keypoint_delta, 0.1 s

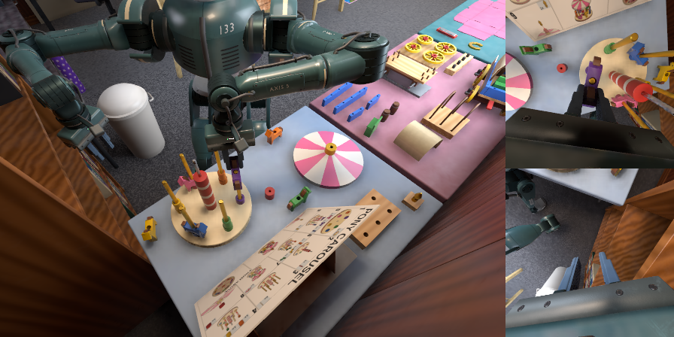R -446 569 455, 1 100 1, -34 1 -94, 35. L -66 548 385, 2 99 -15, -99 0 -15, 22. Base. Camera 750, -3 83 56, 100 3 0

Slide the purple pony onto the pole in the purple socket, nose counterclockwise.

R500500500 L500530500520501503481501497 B500500500
